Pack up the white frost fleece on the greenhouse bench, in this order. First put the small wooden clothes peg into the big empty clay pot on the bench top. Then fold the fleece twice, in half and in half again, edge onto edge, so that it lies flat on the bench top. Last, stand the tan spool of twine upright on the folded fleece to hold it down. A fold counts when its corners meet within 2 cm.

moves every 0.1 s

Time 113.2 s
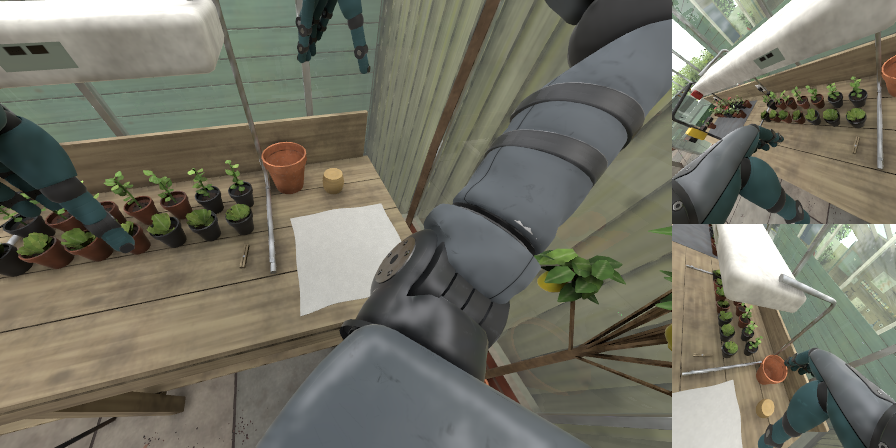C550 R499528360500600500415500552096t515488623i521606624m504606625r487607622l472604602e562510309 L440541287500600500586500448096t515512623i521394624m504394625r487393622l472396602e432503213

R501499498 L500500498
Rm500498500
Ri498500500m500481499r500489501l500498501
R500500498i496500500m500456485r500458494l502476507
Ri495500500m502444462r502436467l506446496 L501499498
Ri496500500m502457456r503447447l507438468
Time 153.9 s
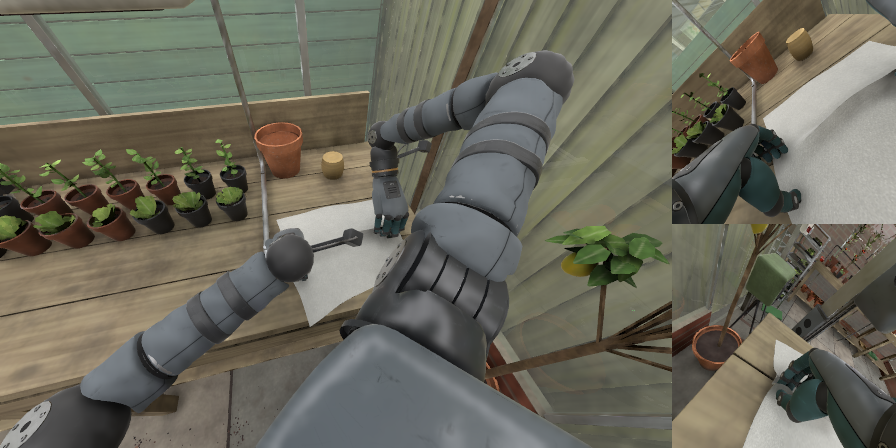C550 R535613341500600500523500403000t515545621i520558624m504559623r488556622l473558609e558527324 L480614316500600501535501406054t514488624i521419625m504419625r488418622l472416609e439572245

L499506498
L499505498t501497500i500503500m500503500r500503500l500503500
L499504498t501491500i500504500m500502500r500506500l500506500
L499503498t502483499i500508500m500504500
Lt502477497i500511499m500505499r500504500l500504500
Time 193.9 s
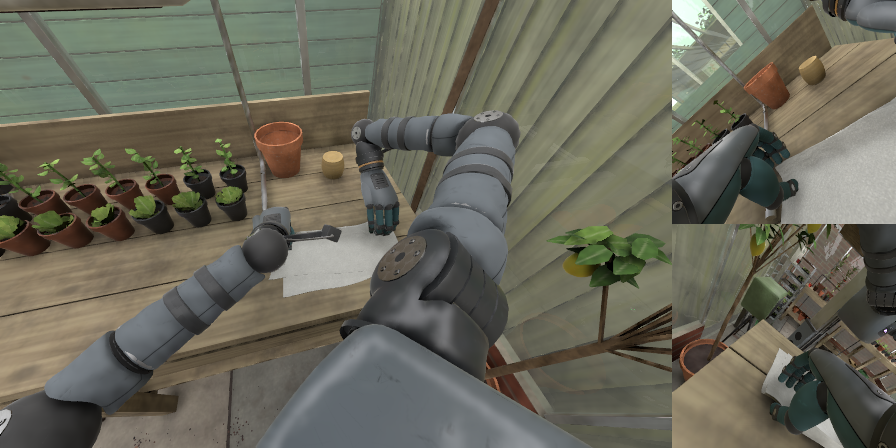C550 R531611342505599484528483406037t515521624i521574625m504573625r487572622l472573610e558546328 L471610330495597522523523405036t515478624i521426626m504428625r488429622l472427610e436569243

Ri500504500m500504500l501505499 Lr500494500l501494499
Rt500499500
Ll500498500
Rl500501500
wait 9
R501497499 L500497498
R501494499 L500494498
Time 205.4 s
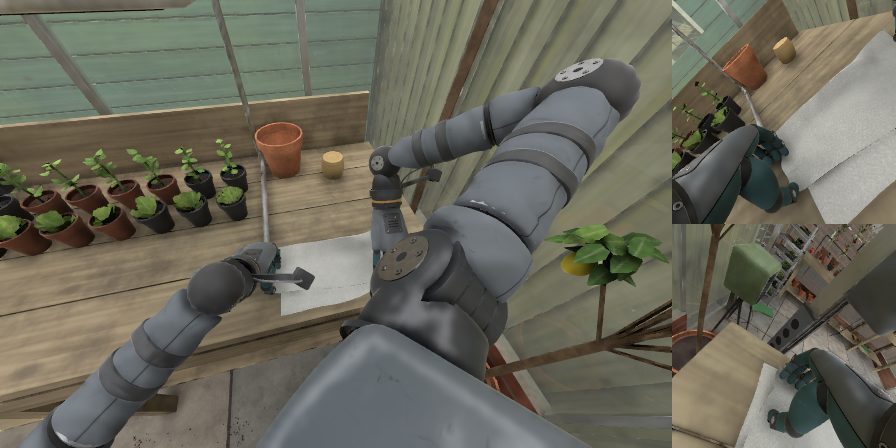C550 R532614317500600500515500401041t515520624i521576625m504577625r487575621l472577609e569527316 L466614307500600503507503400036t515476623i521425625m504423625r488425622l472423609e427581229

R500502499t501518496i500489498m500493499r500495500l500496500 L500503501500500500500t501485497i500510499m500506499r500505500l500505500
Rt501511497i500490498m500493499r500493500l500494500 L500503500i500509499m500506499r500506500l500506500
Rt500507499m500494500r500493500l500494500 L500503500t500494499i500508500m500506500r500506500l500506500
R500501499t500505499i500494499m500495500r500495500l500494500 L500503501t500495499i500507499m500505500r500505500l500505500
R500502499t500504499i500495500m500495500r500496500l500495500 L500504501t500495499i500507499m500504500r500504500l500504500
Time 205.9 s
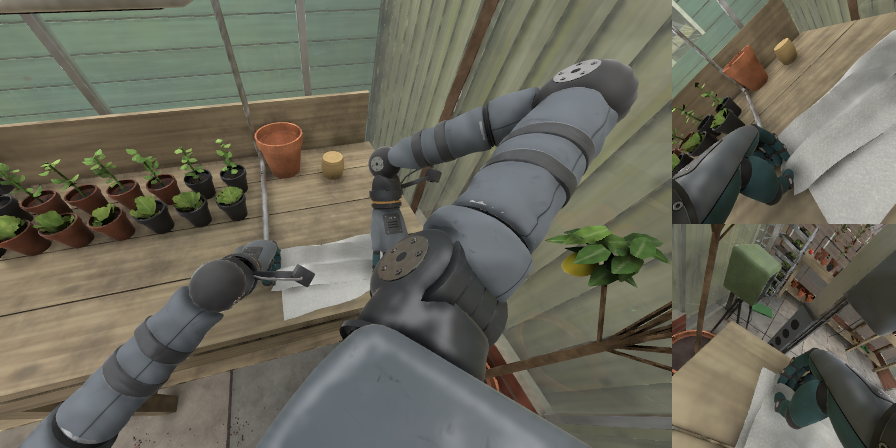C550 R532614317500600499515499401011t516540620i521563623m504568623r487567621l472570609e568527316 L466614308500600504507504400012t516461620i521435624m504432624r488432622l472430609e428581229

Rt500504499i500495500m500496500r500496500l500495500 L500504500t500495499i500507499m500504500r500504500l500504500
Ri500496500m500496500r500496500 L500504500t500495499m500504500r500504500l500504500
R501502500t500503500i500496500r500496500l501497500 L500504501t500495499i500505500
R501503500t500504500i500496500m500497501r500497500l501497500 L499504501t500495499i500505500m500503500r500503500l500503500
Rt500504499m500497500r500497500l500497500 L499504501t500494498i500505499m500504499r500503500l500503500
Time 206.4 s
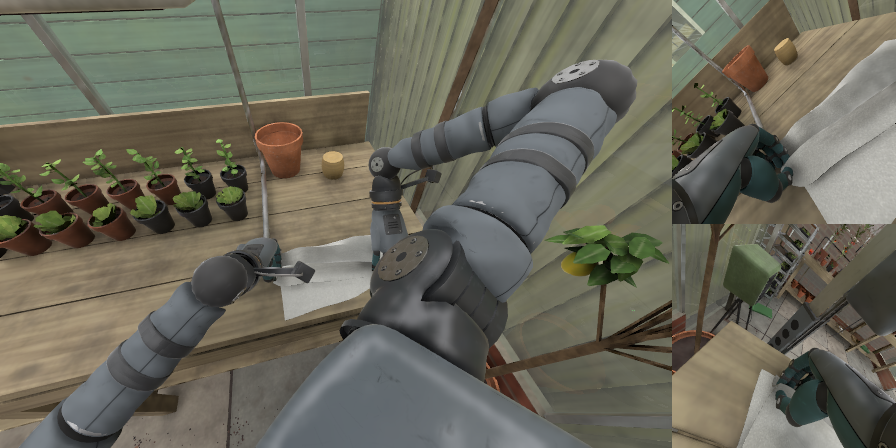C550 R532614317500600499515499401003t516543620i521559623m504563623r487562621l473564609e568527316 L466614310500600504507504400004t517458620i521441623m504437624r488438622l472436609e428581231

Rt500505498i500496499m500497500r500497500l500497500 L500504502r500503500l500503500
R500503501t500506498i500495499m500496500r500497500l500497500 L500504502t500493498i500505499m500504499r500503500l500503500
L500504502
Ri500494499l500498500 L499504502
Rt501507498m500496500r500498500 Lt500492498m501503500r500501500l500501500
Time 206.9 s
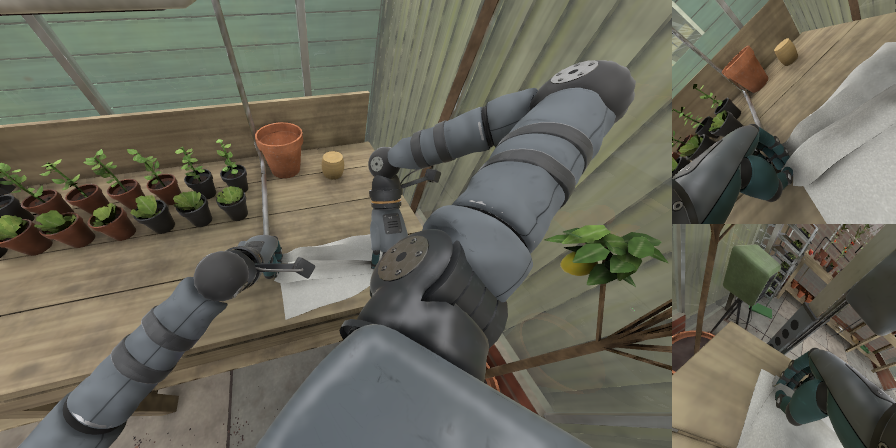C550 R532614317500600499515499401001t516543620i521558624m504560624r487558621l473560609e568528316 L466614312500600504507504400001t516458621i521443623m504439624r488442622l472440609e429580232

Rt501508497i500494498l500498500 Li499505499m501503500r500501500
Ri500493498m500496499 Lm500504499l500501500
Rt500509497r500499500 Lt501491497i499506499m500505499r500502500l500502500
R501503500l500499500 Li500506498
Rm501496499r500499500 Lt501490496
R501503498i499492498 L500503498t501489496i500506498m500505498r500501500l501501500
R502503496 L501500497e497494501
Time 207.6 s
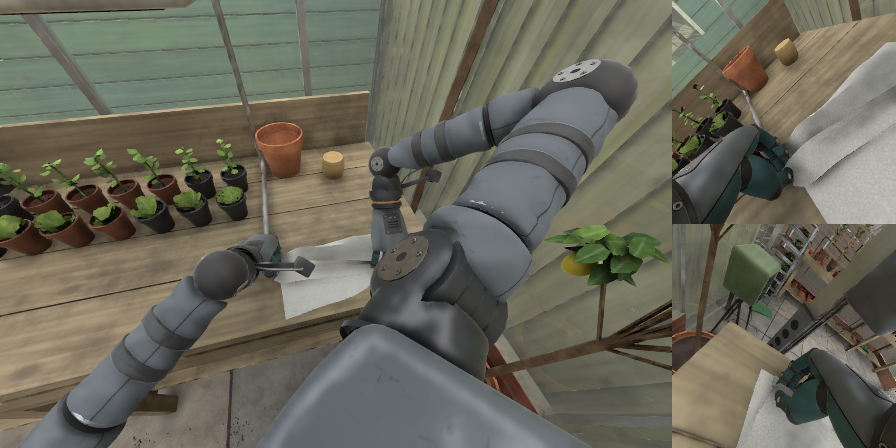C550 R532614317500600499515499401001t517543621i521557624m504559624r487556621l472558609e569527316 L466614312500600503507503400001t516458621i521443624m504441625r488444622l472442609e429580232

R504504492r500499500l500499500 L503496496499499500500e495489502
R505504489t500510496i500492497m500496498 L504493493i499507498r500501500l500501500e495489502
R505504487m500496499 L505490491499498500500t501489496i499508498m501504499e496490502
R505504486t501511496 L505490490499497500500r500501500l500501500e497489503
R505502487500499500500 L507490489499497500500i500509497r500501500l500501500e496485504
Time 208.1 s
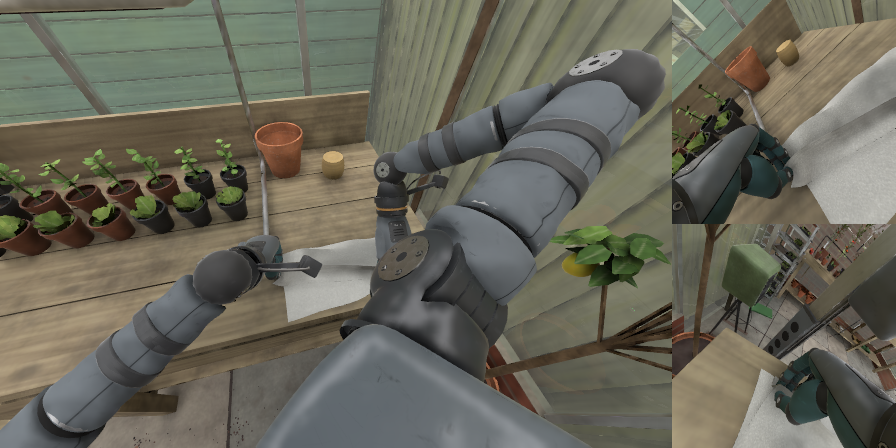C550 R534614312500600499515499401000t517542621i521557624m504558624r487555621l472557609e570525313 L469610307500600502510502401000t516457622i520443625m504443624r488445622l473443609e427574232

R506500489 L507491488499497500500m500504499r500502500l500502500e496484504
R505495493501498500500r500499500 L507490485499496500500t501488495e495482503
R504489496501497500500t500511496l500499500 L507490482500495500500i500510496e495480502
R505485497501496500500i499491497 L508491480500495500500m500504498e496482502
R506485497501495500500t500511496m500496498 L509493480500495500500e498488502
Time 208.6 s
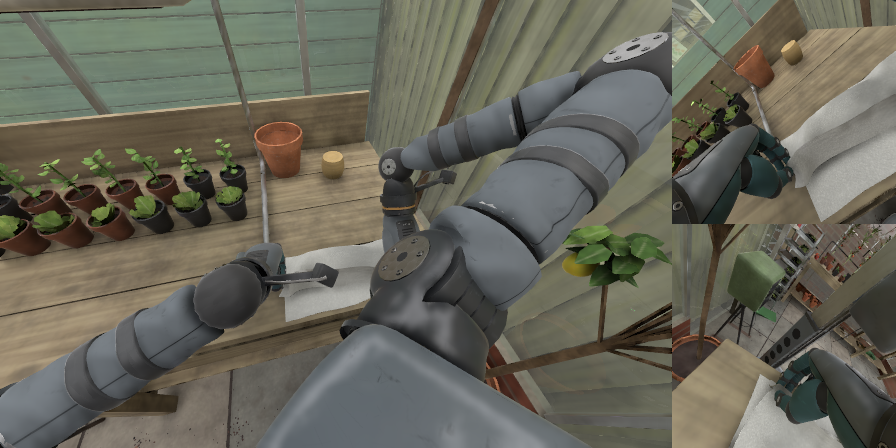C550 R537609309500600501521500402000t517543622i521558625m504558625r487554621l472556609e571521308 L473605299500600501519501402000t517457622i522443625m504443625r488447622l472445609e424564233

R507487498501495500500 L509496479500495500500e501497502
R508489498500496500500t501512496i500490497r500499500 L509498480500495500500
R507492498500497500500 L508500484
R504494498500497500500l500499500 L506500488499498500500
R502497498t500512495i499489496m500495498r500499500 L503500493
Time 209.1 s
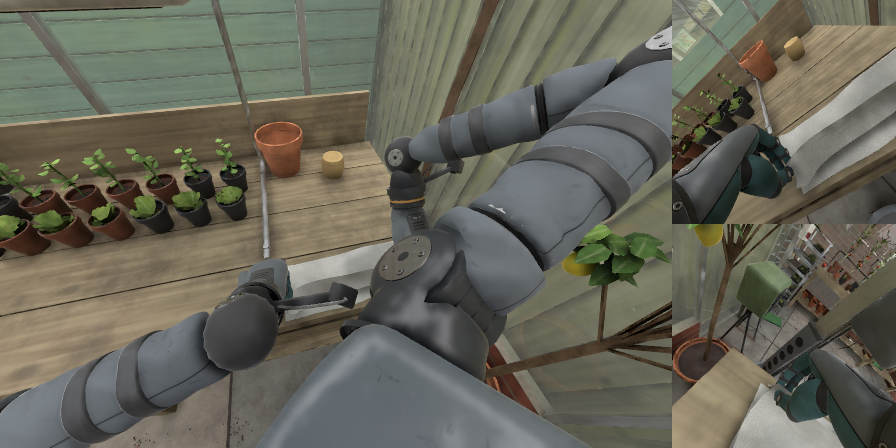C550 R540604309500600501527501404000t517543622i521558625m504558625r487553622l472555609e572517303 L477604291500600501526501403000t517457622i522443625m504443624r488447622l472445609e424564234

R501499499
hold
Rl500499500
hold
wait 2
R501501496 L501501497
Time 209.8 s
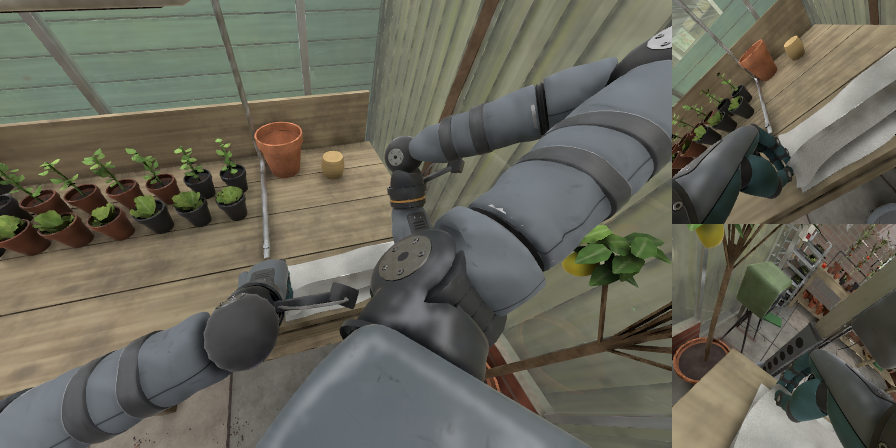C550 R540604309500600501527501404000t516543622i520558625m504557625r487553622l472554609e572517303 L477604290500600500526500403000t517457622i522443625m504443624r488447622l472445609e424564234

R502502493 L501503495
R503504491 L500506494
R504505491 L500507493
R503507495 L499508495
R502509500 L498509497
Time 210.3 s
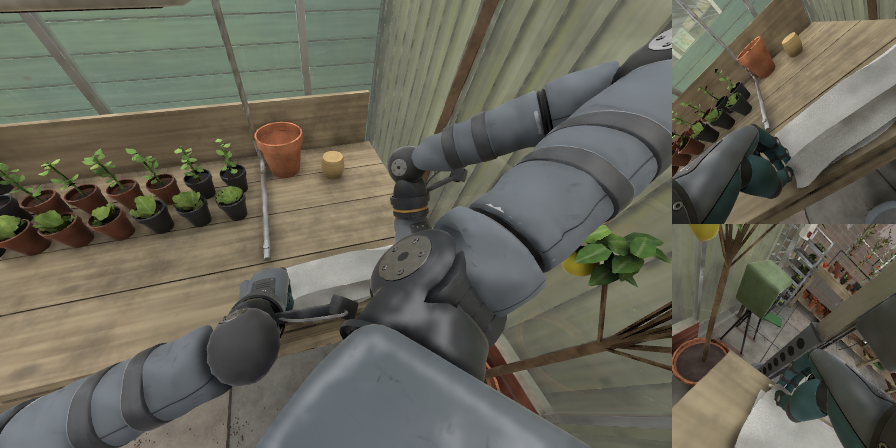C550 R541607306500600501527501404000t516543622i520558625m504557625r487553622l472554609e573517303 L477608288500600500525500403000t517457622i522443625m504443624r488447622l472445609e423566233

R501509506 L498509500501499500500
R500508508 L497507502
R499508508500499500500 L497506502
R499507508 L497505502501499501500e502507499
R500505507 L498503501e503511498
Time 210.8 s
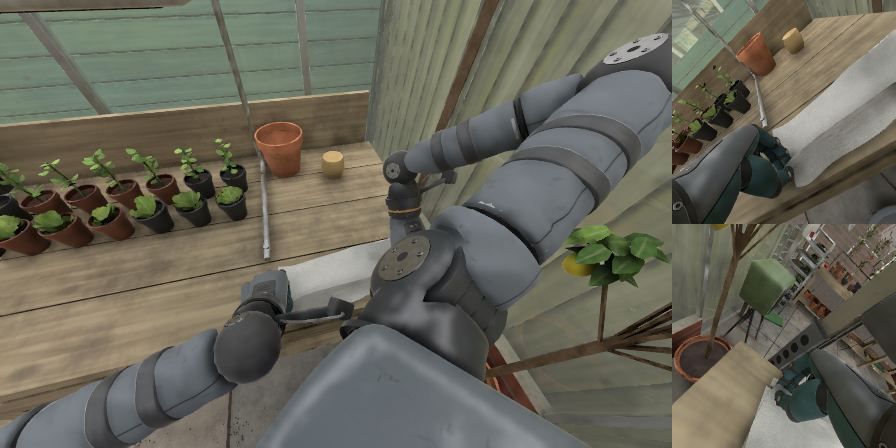C550 R541611311500600500528500404000t516543622i520558625m504557625r487554622l472554609e571521308 L476612290499600502527502404000t517457622i522443625m504443624r488447622l472445609e424569231

R500503505500500500500 L499502500e502510498
R501501502 Le501506499
hold
hold
hold
R500494502 L498495501
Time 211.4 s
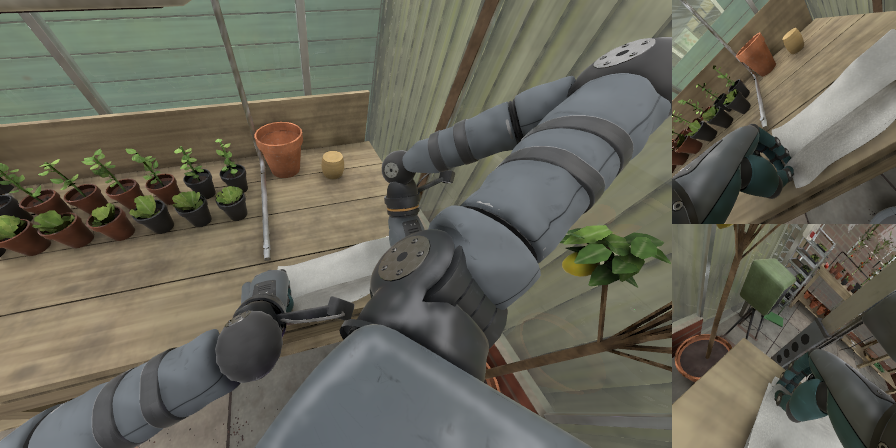C550 R540612312500600500528500404000t516543622i520558625m504557625r487554622l472554609e571522309 L476612290499600502527502404000t518457622i522443625m504443624r488447622l472445609e424572231

R499488504 L498489503
R499481507 L498481505
R498475509 L498475507e499480508
R497473510 L498472509e498466510
R496473512 L497472510e497459508
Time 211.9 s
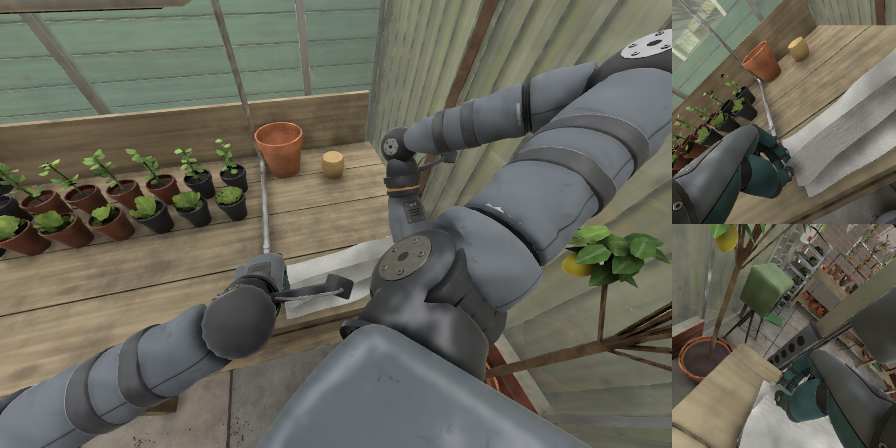C550 R539602316500600500528500404000t516543622i520558625m504557625r487554622l472554609e572520306 L475602294499600502527502404000t517457622i522443625m504443624r488447622l472445609e424563234

R495476517500499500500 L496475514501499500500e500460507
R493480522500498500500e498502506 L495477519501498500500e504462507
R491484527500498500500e491508517 L494480524502498500500e507468508
R491488531500498499500 L493484527502498500500e509476508
R491497530501497500500 L493495527502497500500e510488509
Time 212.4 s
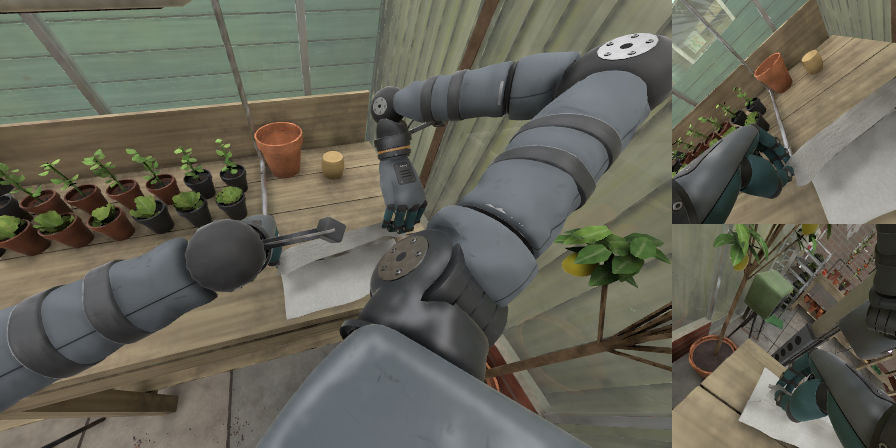C550 R535592330500600499531499405000t516543622i520558625m504557625r487553622l472554609e568522313 L472591306499600504530504405000t517457622i522443625m504443624r488447622l472445609e426545238

R492507527501497500500 L493505525
R493513524501498500500 L494511522501498500500
R494516521501498500500 L495515517500497500500
R497514510501498500500 L498515506499497500500
R500512499500498500500 L502513494499498499500
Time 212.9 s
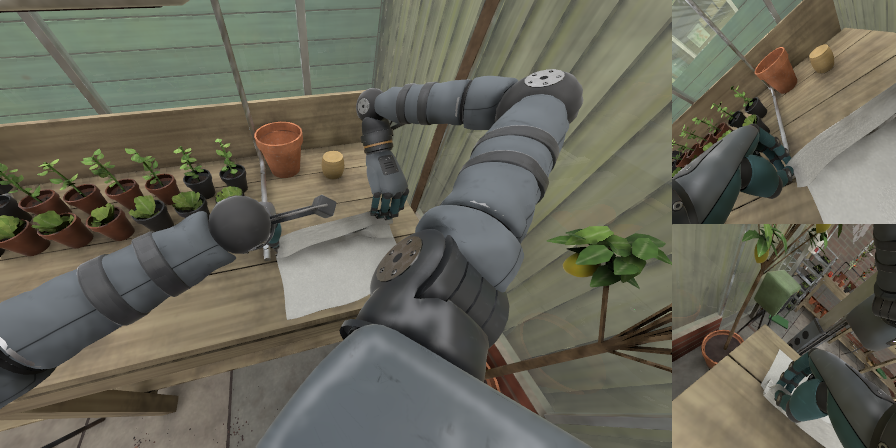C551 R531598342500600500535500406000t516543622i520558625m504557625r487553622l472554609e563532321 L469597316499600503535503406000t517457622i522443625m504443624r488447622l472445609e431547242

R502509490 L504511484498498499500
R503508485501499500500 L505511480498497499500
R504506484 L505510479
R504505485 L505508481499500500500e496509496
R503504487e502501498 L503506484499500500500e497512497
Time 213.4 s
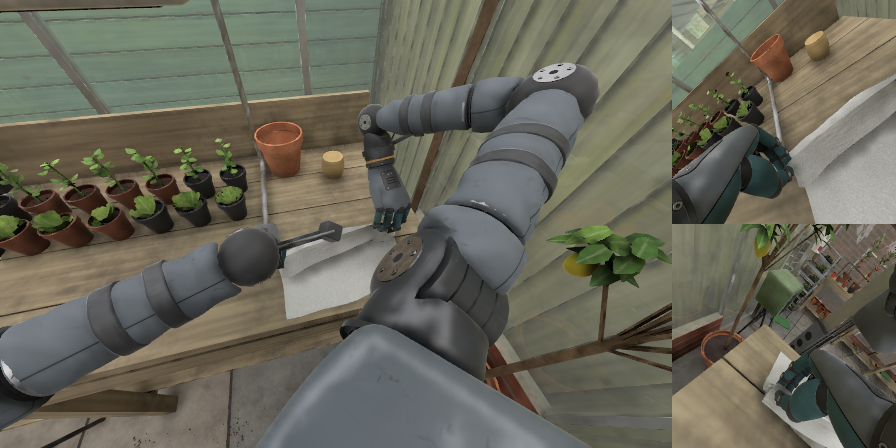C550 R532602336500600501537501407000t516543622i520558625m504557625r487553622l472554609e565529320 L471602308500600501537501407000t517457622i522443625m504443624r488447622l472445609e428550240

R503503490e500496499 L503504488e498512498
L502502493
hold
hold
hold
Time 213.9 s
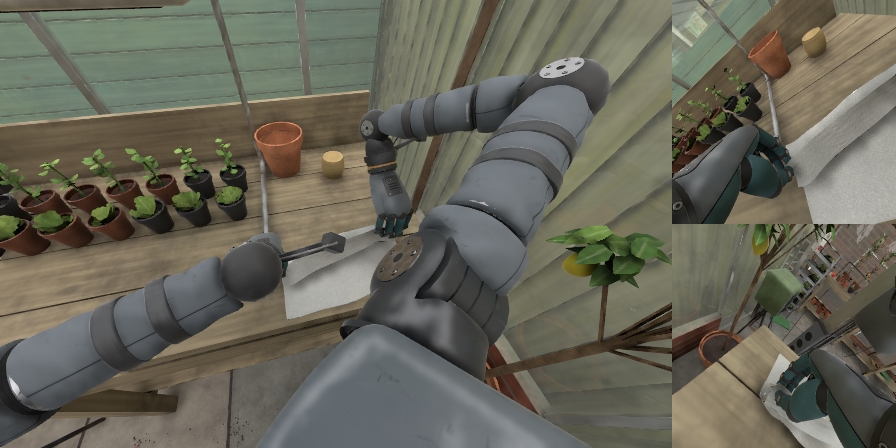C550 R533603334500600500537500407000t516543622i520558625m504557625r487553622l472554609e565528319 L472604305500600500537500407000t517457622i522443625m504443624r488447622l472445609e427554239

R500500498
hold
hold
hold
hold
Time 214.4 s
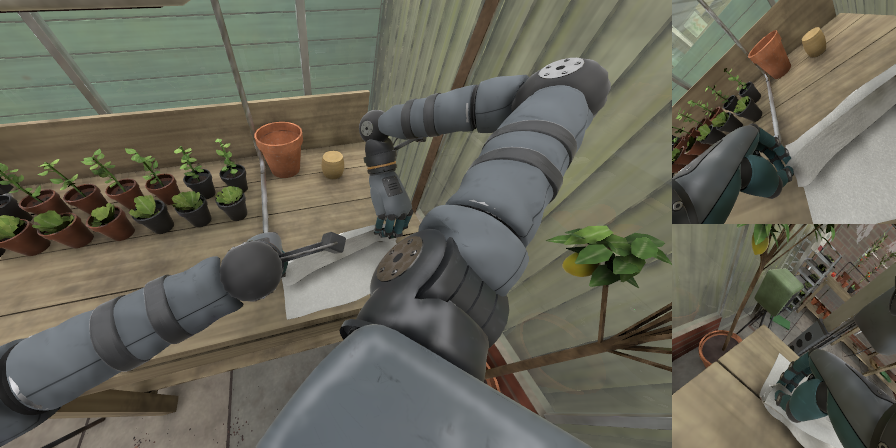C550 R533604334500600500537500407000t516543622i520558625m504557625r487553622l472554609e565528319 L472604305500600500537500407000t517457622i522443625m504443624r488447622l472445609e427554239

hold
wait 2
R501493499 L499496501
R501485499 L499492504
R500476500 L499488507
R500469500 L499484509
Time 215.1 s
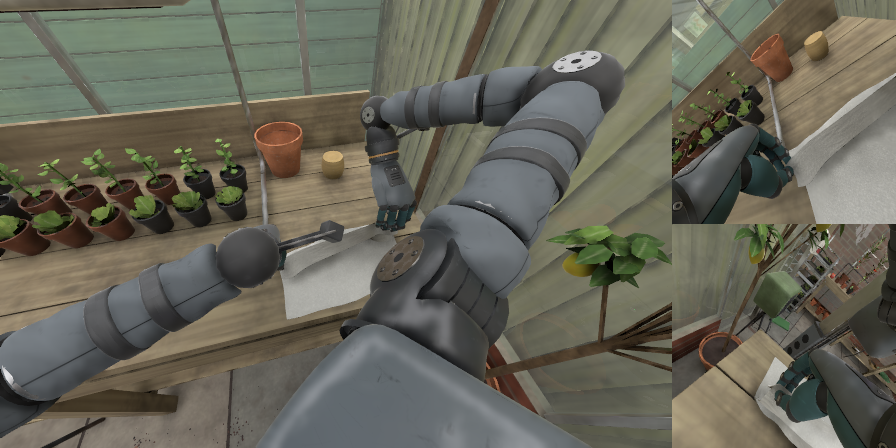C550 R533596334500600500537500407000t516543622i520558625m504557625r487553622l472554609e566526317 L471600307500600500537500407000t517457622i522443625m504443624r488447622l472445609e428552240

R500466500 L499482510
R499468501 L499482509
R499476502 L499486508e505489504
R499486503 L499492507e504488503
R498500508 L498499506
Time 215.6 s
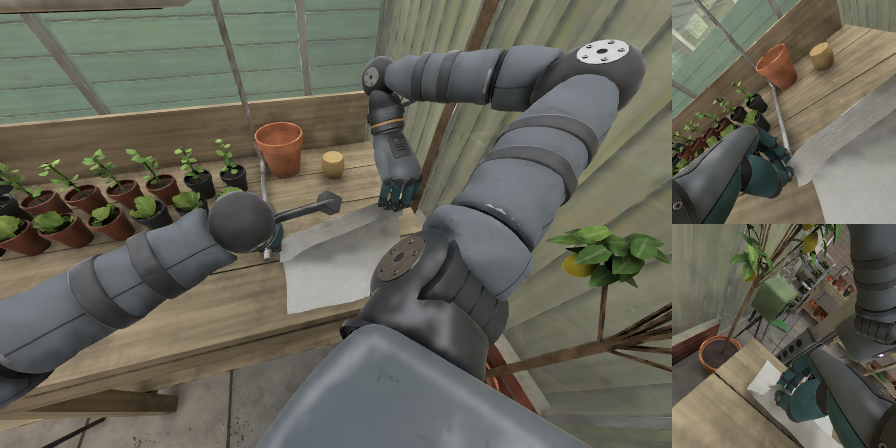C550 R532583336500600501537500407000t516543622i520558625m504557625r487553622l472554609e566523315 L471593313500600500537500407000t517457622i522443625m504443624r488447622l472445609e430547242

R496512514 L497505506
R496518517 L498507507
R496520517 L498508507
R497520514 L499508506
R498520510 L499508504
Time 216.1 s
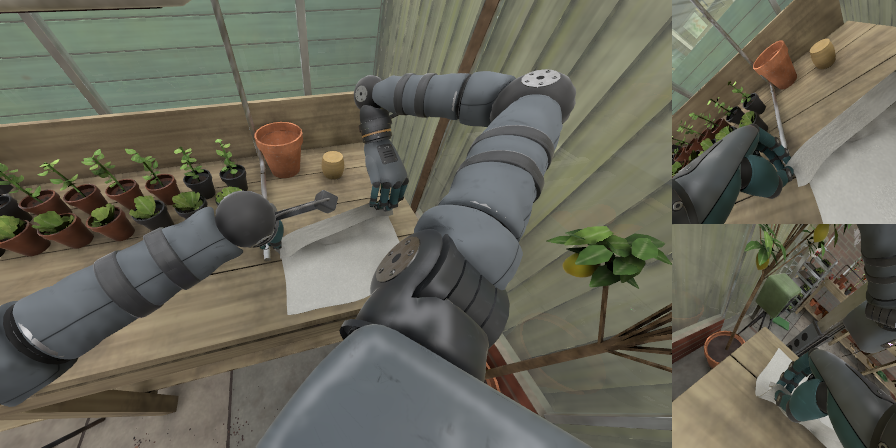C551 R530594345500600500537500407000t516543622i520558625m504557625r487553622l472554609e562532322 L469597317500600500537500407000t517457622i522443625m504443624r488447622l472445609e432549243

R500519501 L500508497
R502516492 L502508489
R504513485 L503508483
R505511480 L504507480
R505508479 L504506480
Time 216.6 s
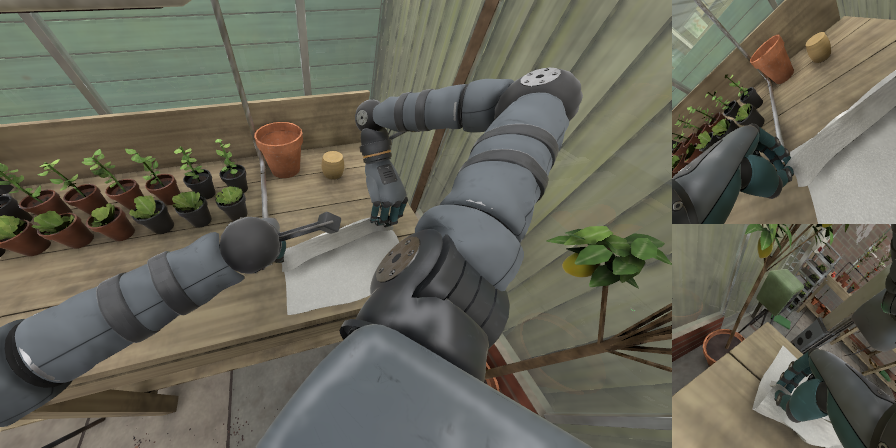C550 R531602340500600500537500407000t516543622i520558625m504557625r487553622l472554609e563531322 L471602311500600500537500407000t517457622i522443625m504443624r488447622l472445609e430551242

R505505480 L505506482
R504504484 L504504485
R503502488 L502503488
R502501492 L501501493
hold
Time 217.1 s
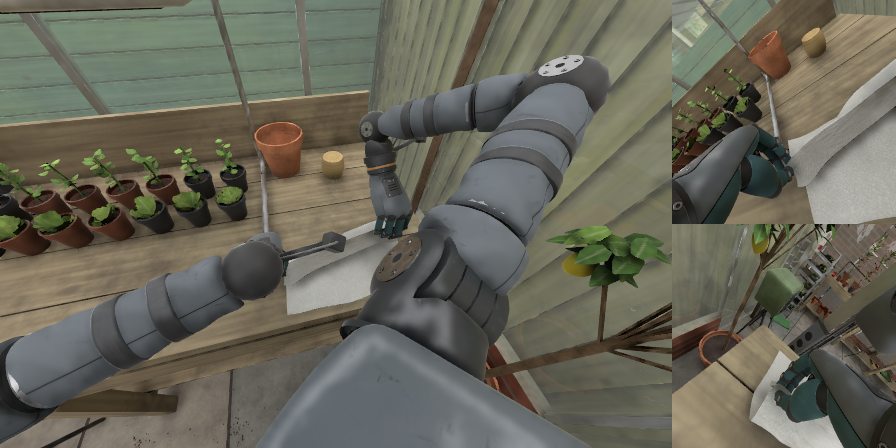C550 R533604334500600501537501407000t516543622i520558625m504557625r487553622l472554609e565527319 L472604305500600500537500407000t517457622i522443625m504443624r488447622l472445609e428553240

hold
hold
hold
R502500496497500499500 L501501498499501500500
R503501493493500497500 L501502497499503499500
R504503490488501495500 L501504496498505499500
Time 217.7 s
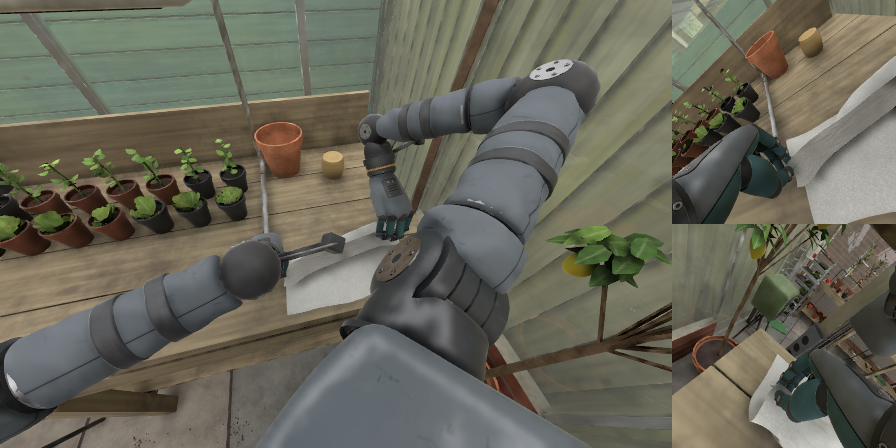C550 R534604332503600493537492407000t516543622i520558625m504557625r487553622l472554609e564529320 L472605305501600499534498406000t517457622i522443625m504443624r488447622l472445609e427553240

R505504488486501495500 L501505496497506499500e499508498
R505507489489501496500 L501507496498505500500e498512497
R505510492493501497500 L501509496500504500500e498512497
R504511495496501498500 L501511496502504500500e497515495
R502511498 L500511496503504501500e498515495
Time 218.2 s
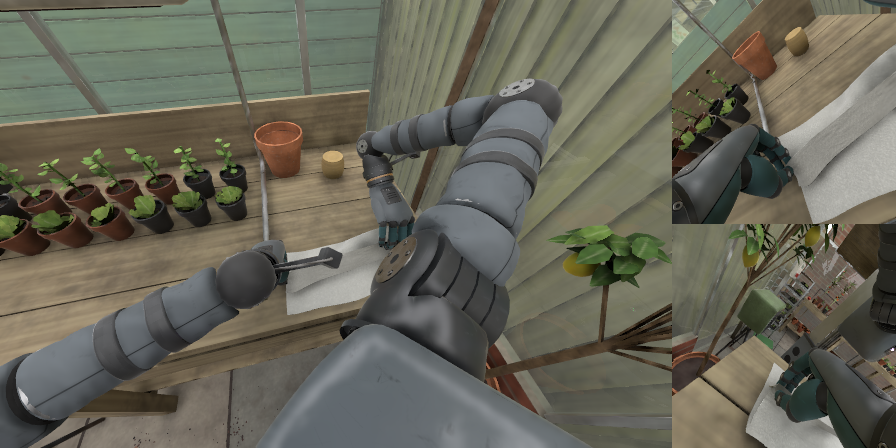C550 R536609327509597477534475409000t516543622i520558625m504557625r487553622l472554609e561534324 L473609303501600498526498403000t517457622i522443625m504443624r488447622l472445609e426559237

R501509498500501500500 L500510496503503501500e500515496
R501507498 L501507497e500512497
Le501507499
hold
hold
hold
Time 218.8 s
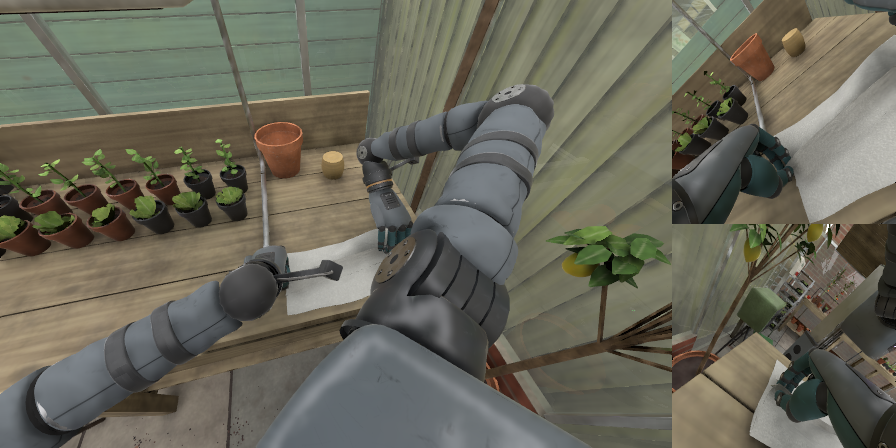C550 R536612327508597477533475409000t516543622i520558625m504557625r487553622l472554609e561536325 L473612303500600500524500403000t517456622i522443625m504443624r488447622l472445609e426564236

R501501499503500501500 L499503498503500501500
R501503499504500502500 L499505497506500501500e499511495
R501504499503500501500 L500505497e500517494
R501503498502501500500 L500505498501500500500e502513497
R502502497504501501500t500507497i500492497m500497499r500501500l500502500 L500505498t499494498i499507498m500503500r500498500l500498500e503507500
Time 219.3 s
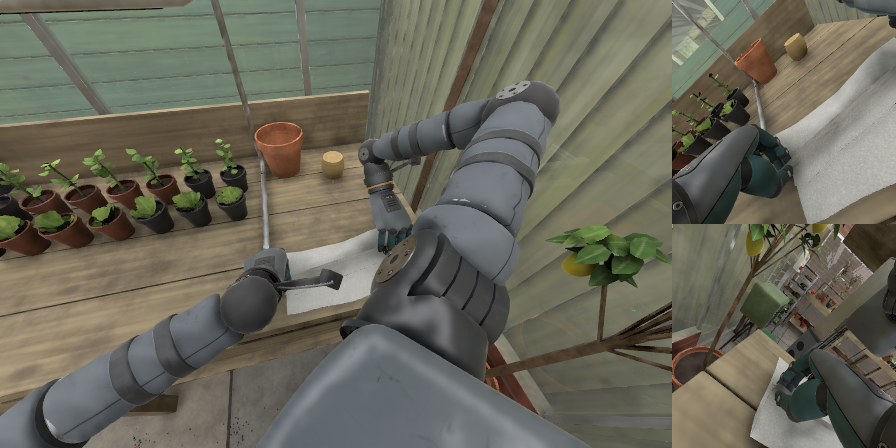C550 R536614327507598481533480408000t516543622i520558625m504557625r487553622l472554609e561535325 L473613303499600506524506403000t517455621i522442625m504443624r488447622l472445609e426569234

R503501494507500502500t499497501i501498499m500501500r500505500l500506500 L500504497498500500500t498504501i499502499m500499500r500494500l500494500
R503501492508500503500t499491502i501502500m500503500r501507500l500507500 L500504495497500500500t498511503i499498500m500497500r500492500l500494500
R503501491507500503500t499490502i501503500r501507500l501507500 L501504495497500500500t498513503i499498500m500497500l500493500
R502501491505500503500t499487502i500506500m500506500r500507500l500507500 L501502496t499513503i500495501m500495501r500495500l500494500
R501502493503500502500t499489502i500503500m500503501r500503500l500504500 L501502496t499507501i500495500l500496500
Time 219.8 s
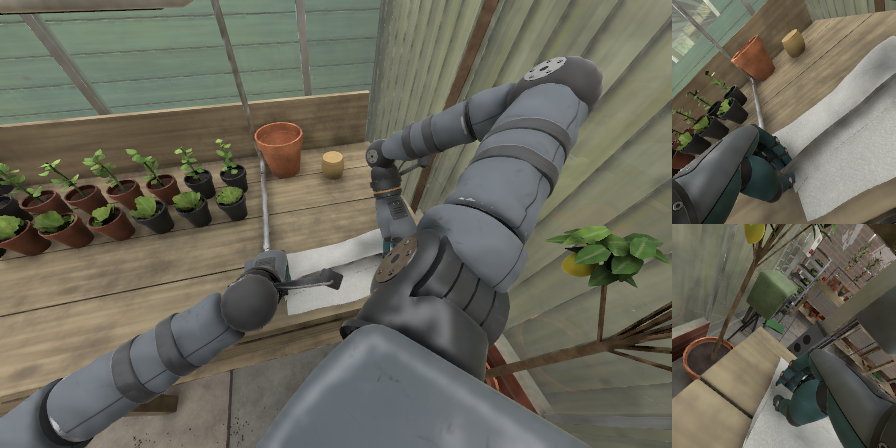C550 R537613325502600494533493406011t515535623i521561625m504561625r488561622l473563609e564527320 L473614302499600503524503403012t515466624i521440625m504439625r488439622l472437609e426569234

R501502495t499486501i500505500m500505500r500505500l500506500 L501502496t500507500i500493500m500496500r500496500l500496500
R500502496t499488501i500503500r500503500l500503500 L501502496i500495500m500499500r500498500l500498500
R500502496501500500500t499485501i500506500m500506500r500506500l500506500 Lt500509501i500493501m500497500r500496500l500496500
R500502497i500503500m500503500r500503500l500503500 L501502497t500509501i500493501m500497500r500496500l500496500
R501502497t499484500i500505500m500505500r500506500l500506500 L501502496t500509501i500492501m500496500r500496500
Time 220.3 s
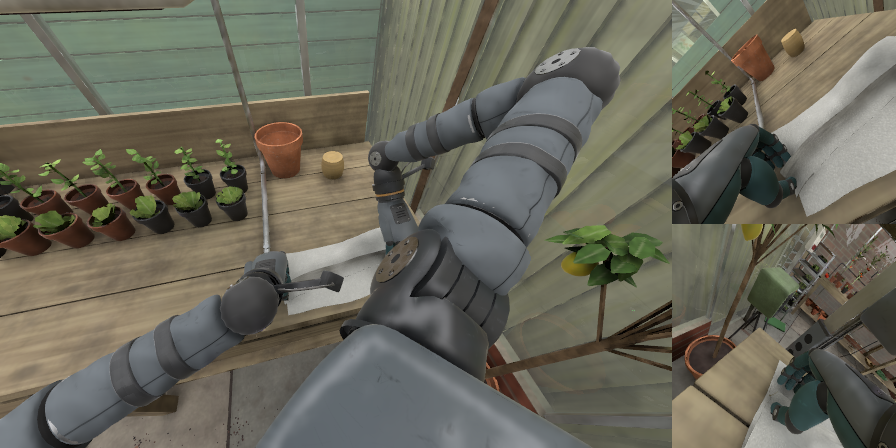C550 R538613323502600496533495406028t515525624i521568625m504568625r488568622l472570609e564525318 L473614301499600502523503403023t514473624i521434625m504435625r488434622l472432609e426569234

R501503496500500501500t500486500r500504500 L501502496499500499500t501509501i500492501m500497500r500497500l500497500
R500503496t500485500i500506500m500506500r500506500l500506500 Lt501509500i500492500m500497500r500497500l500497500
R500502497501499501500t501487500 L501502497t501509500i500491500m500496500r500497500l500496500
R500502497t501487500i500506500m500506500r500505500l500505500 L501502497r500497500
R500502496t501489500r500504500l500505500 L501502496t501508500i500492501m500496500r500496500l500497500
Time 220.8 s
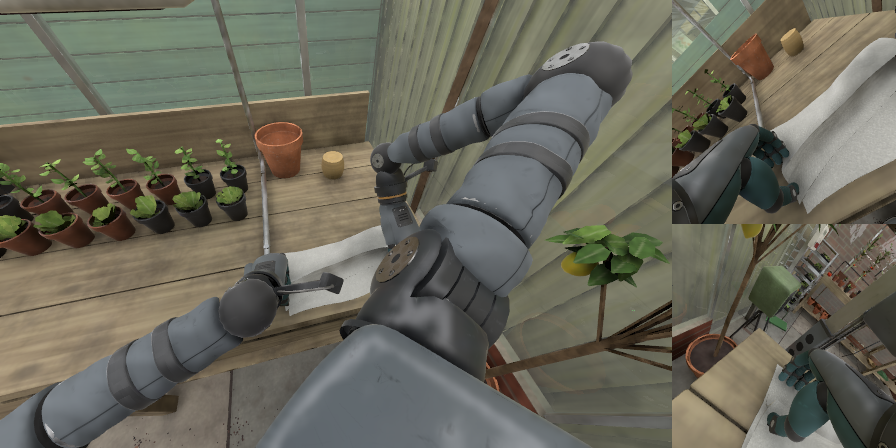C550 R538614322501600497534497406048t515512623i521575625m504575625r488575622l472577609e565524317 L473614300500600502523502403038t515481624i521426625m504429625r488429622l472426609e425569234

R501502496t501490500i500505500m500505500r500505500l500505500 L501502496l500498500
R501502497t500490500i500506500m500506500r500506500l501505500 L501502496t501507500i500493501m500497500r500496500l500496500
R501502497t501493501l500504500 L501502497t500504500r500498500l500497500
R501502497t501493501i500506500m500506500r500506500l500505500 L501502497t500504500i500494500m500497500r500497500l500496500
R500502497500500500500l500504500 L501502497t500503501m500497500
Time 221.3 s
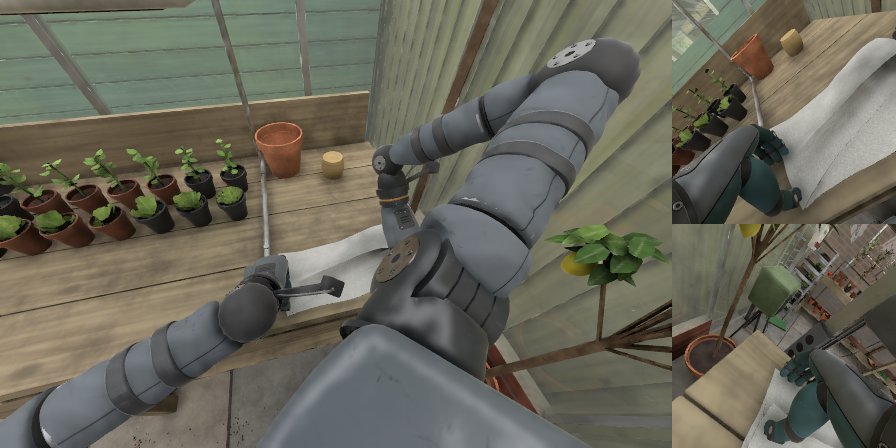C550 R539614320501600498534498406064t515503624i521582625m504582625r487583622l472585609e565523317 L474614299500600502523502403048t515487624i521421625m504425625r488424622l472422609e425569234

R500502497t501497500 L501502497t500501501e502507499
Rt501499500e497498502 Lt500496500i500501500m500502500r500504500l500504500
R500501498t501501500 Lt500489499i500506500m500504499r500505500l500506500
R500499498t501503500 L500499498t501482497i500510499m500506499
R500495498t501504500 L500496498t501481497i500511499m500505499
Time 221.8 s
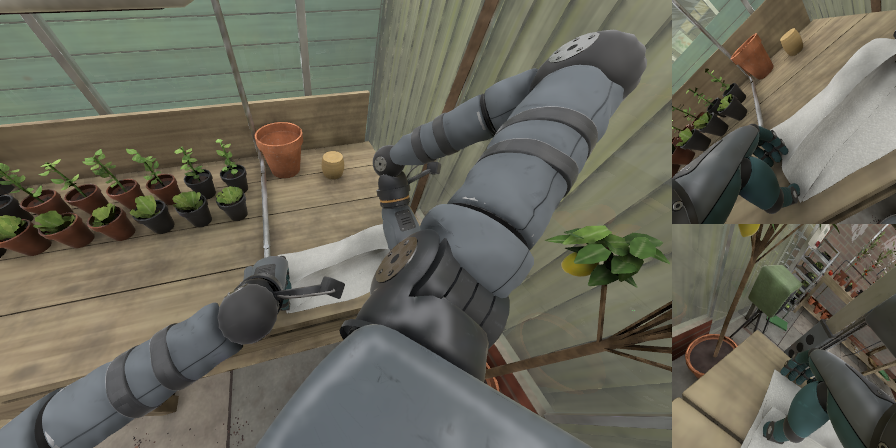C550 R539613320501600498534498406068t515502624i521585625m504585625r487585622l472587609e565522316 L474614298500600501524501403038t516478624i521423625m504427625r488427622l472426609e425571233

R500490498t501505500 L501490498t500490498m500505499r500504500l500503500
R500485498t500505500 L501485498t499512502i500495501m500494501r500495500l500494500
R500484498 L501483498500500500500m500493501
R500486498 L501485499
R500492499 L501491499
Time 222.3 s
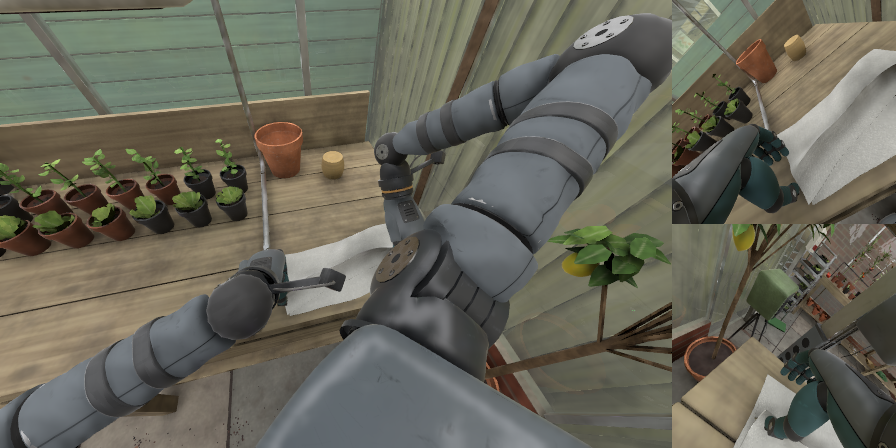C550 R539606319501600498534497406062t515508624i521585625m504585625r487585622l472587609e566518312 L474607298500600501524501403043t515481624i521424625m504424625r488423622l472421609e425567234

hold
hold
hold
R497499502t500504500i500497500m500497500r500497500l500498500 L502500498502500501500i500501500m500501500l501501500
R493499507501498501500t500509500i500491500m500492500r500492500l500492500 L504500498503500501500
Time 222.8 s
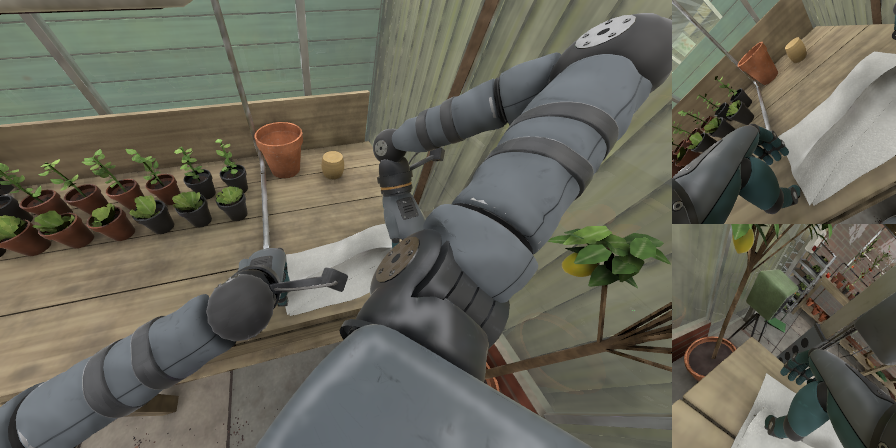C550 R538606321501600498534498406059t516510624i521584625m504584625r487584622l473586609e566518312 L474606298499600503524503403045t515483624i521423626m504423625r487423622l472421609e425567234

R488499512502496501500t500512500i500488500m500488500r500488500l500489500 L507500498504500501500
R485499515502496501500t499512500i500488500m500488500r500488500l500489500 L508500497506500502500
R489499512501497500500t499510500i500490500m500489500r500489500l500490500 L507500497505500501500
R494500506501498500500t500507500i500496500m500495500r500494500l500496500 L505500498503500500500
R497500502t500502500i500497500m500496500r500497500l500496500
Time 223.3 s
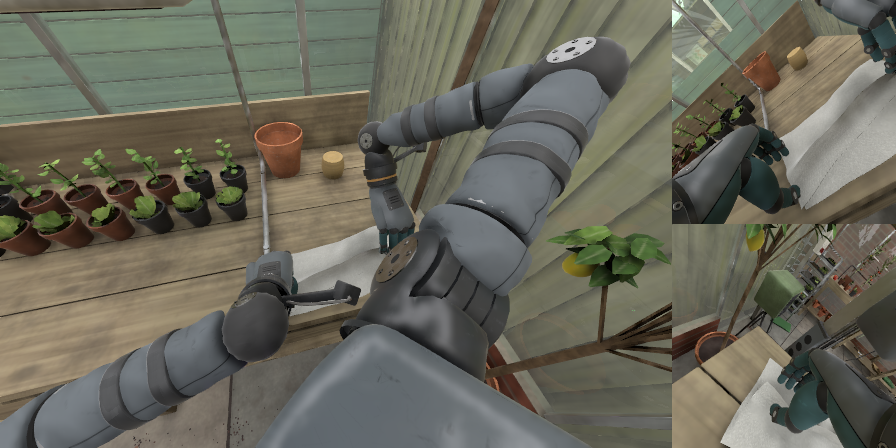C550 R532605327500600500540500408029t515525624i521569625m504569625r487569622l472572609e564523317 L477606298498599510524511403044t515483624i521424626m504424625r488423622l473421609e426569234

Rt500499500i500501500m501500500
R500502498t500503499i500497500m500498500 L500501499
R501505498t500501500i500499500m500499500 L500504499
R501510499t500505500i500498500 L500509499
R501514499t501511498i500494499m500497499 L500511499e503511498
